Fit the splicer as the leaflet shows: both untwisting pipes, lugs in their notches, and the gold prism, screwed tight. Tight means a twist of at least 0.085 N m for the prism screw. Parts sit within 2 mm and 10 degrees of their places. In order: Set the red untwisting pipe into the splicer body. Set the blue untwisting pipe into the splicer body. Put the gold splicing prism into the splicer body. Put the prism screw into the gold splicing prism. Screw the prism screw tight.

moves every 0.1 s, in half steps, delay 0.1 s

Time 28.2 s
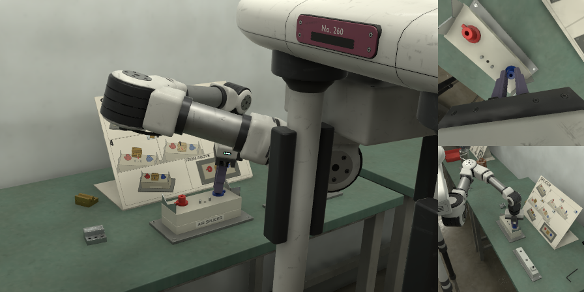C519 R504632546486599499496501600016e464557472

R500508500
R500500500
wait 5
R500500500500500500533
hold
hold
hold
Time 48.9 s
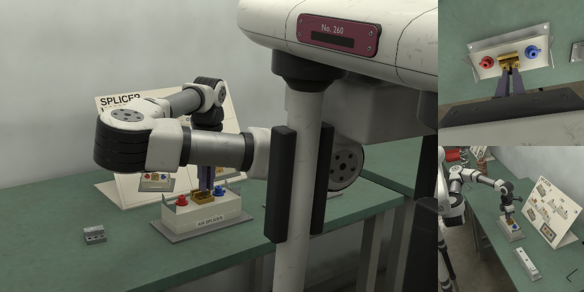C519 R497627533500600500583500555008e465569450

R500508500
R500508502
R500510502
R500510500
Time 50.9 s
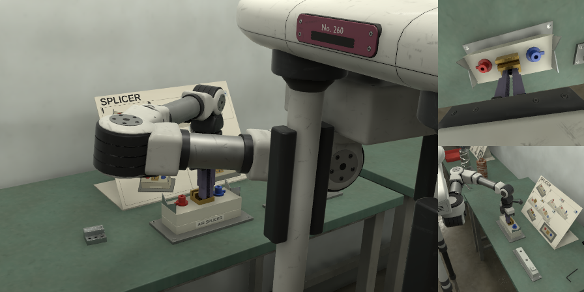C519 R497631534501600500583499555014e465571450

hold
R503500496500496500500
R508500489500490502500
R513500482500468502500
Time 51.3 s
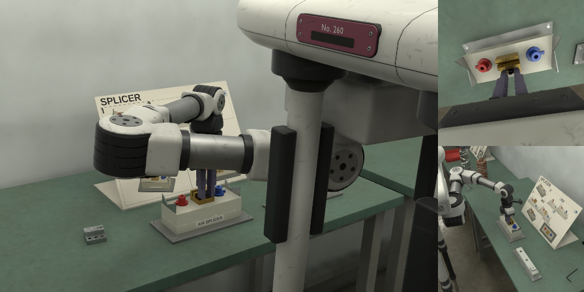C519 R498631533500600500582500558014e465571449

R517502480500434500500
R518502486500404500500
R519502495500388500500
R514500500500382500500
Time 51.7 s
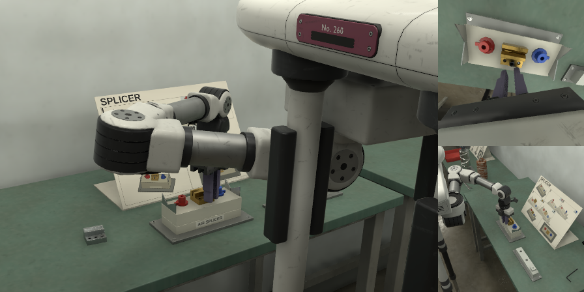C519 R501632530500600500536500593014e466566448

R512500504502380498500
R507500505502386498500e503484508
R503502507500400500500
R495502505500426500500
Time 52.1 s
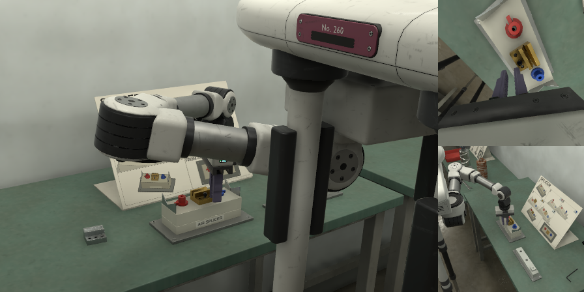C519 R503632531500600500467500594014e466563449

R485500504500462500500
R474500496
R462500482
R464500481
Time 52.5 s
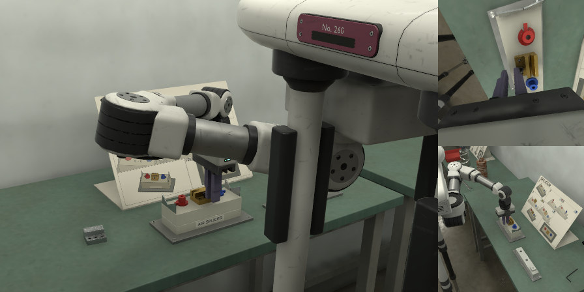C519 R499632530501600500445501583013e467562446

R492500489
R521498505
R536498517
R523500520
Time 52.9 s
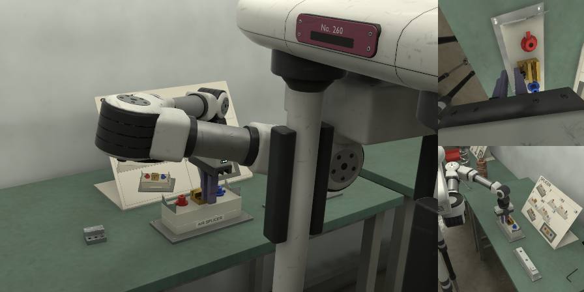C519 R501632530500600500445500583014e467561447

R500502512
R478500499
R462498484
R464500481
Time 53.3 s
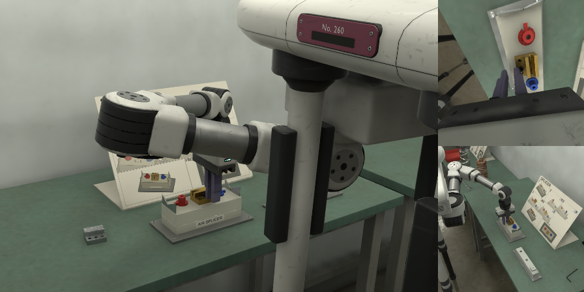C519 R499632530501600500445501584013e467561447

R492498489
R521498505
R534500517
R523500520e489504533
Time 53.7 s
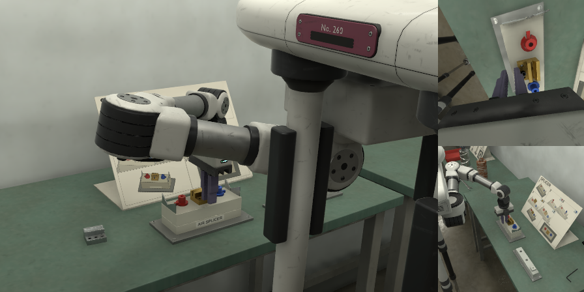C519 R501632530500600500445500583014e467561447

R500500512
R478500499
R462500482
R464500481
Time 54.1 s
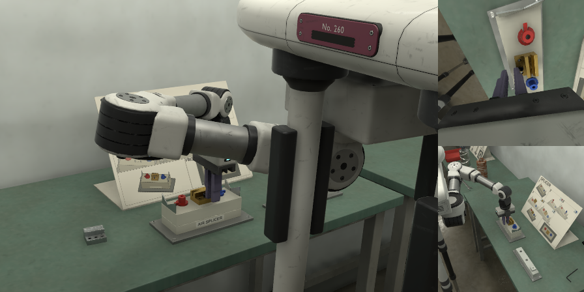C519 R500632530501600500445501584014e467562449

R492500489
R519500505
R534500517
R523500520
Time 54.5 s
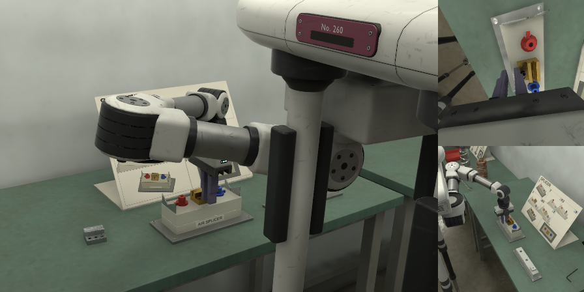C519 R501632530500600500445500583014e467561447

R502500512
R478500499
R462500482
R463500478
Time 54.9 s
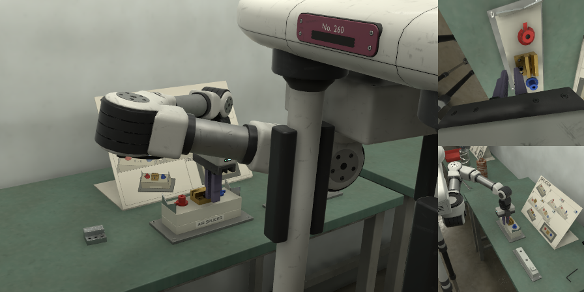C519 R499632530501600500445501584013e467562447

R492498489
R521498505
R536500517
R527500520
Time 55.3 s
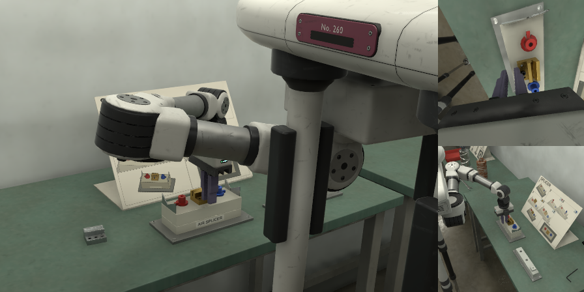C519 R501632530500600500445500583014e467561447

R514500512
R504500503
hold
hold
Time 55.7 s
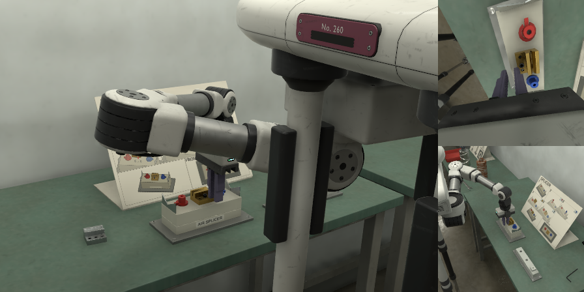C519 R503632531500600500445500583014e466560450

hold
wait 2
R490500501
R480500499
R467500489
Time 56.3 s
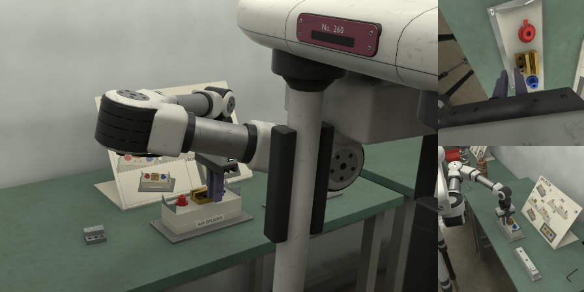C519 R502632531500600500445500584014e467561449

R459500480e510510459
R478500485
R510500497
R532500513
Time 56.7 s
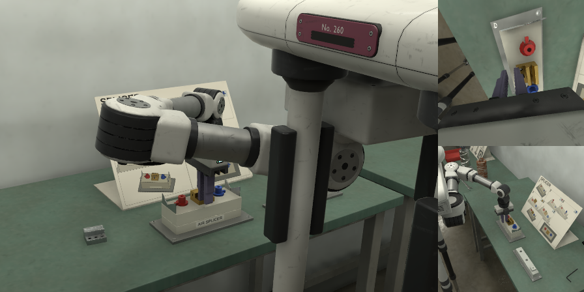C519 R498632528500600500445500583014e468562445

R531500521
R510500518
R487500506
R467500489
